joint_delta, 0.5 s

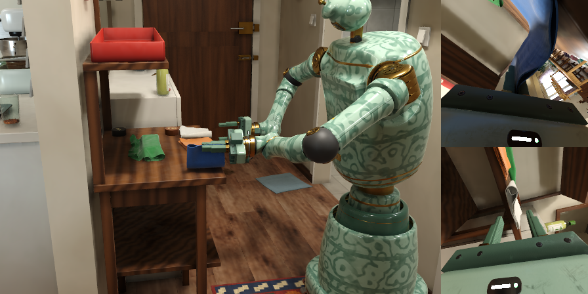R joints 23 74 -64 116 -52 -72 64, 497 -374 784, 100 0 0, 0 -2 100, 49. L joints 80 26 -102 105 -2 -95 -19, 632 56 867, 99 -11 0, 10 88 -46, 3. Torso joints 199. Base. Camera 848 1419 1324, -18 -93 -31, -98 19 0

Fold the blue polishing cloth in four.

R500501500502501500500500 L557441473499590434319497 B500500500
